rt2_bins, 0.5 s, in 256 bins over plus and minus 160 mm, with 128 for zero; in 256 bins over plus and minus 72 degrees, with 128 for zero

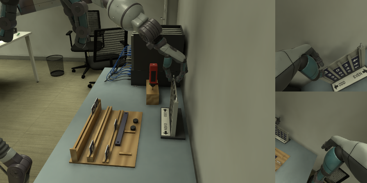R 605 -339 1339, 0 0 -100, 100 0 0, 119, tips 21 -14 152, 30 130 154, 6 130 155. L 904 249 995, 3 2 -100, -100 1 -3, 14, tips 21 -40 153, 30 -75 155, 5 -75 155. Base. Camera 808 -720 1433, -7 88 -47, 100 8 0

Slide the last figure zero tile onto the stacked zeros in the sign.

0 128 128 128 128 128 128 0 128 128 128 128 128 128 128 128 128 124 124 145 128 128 122 226 129 127 128 128 128 128 128 128 128 128 128 128
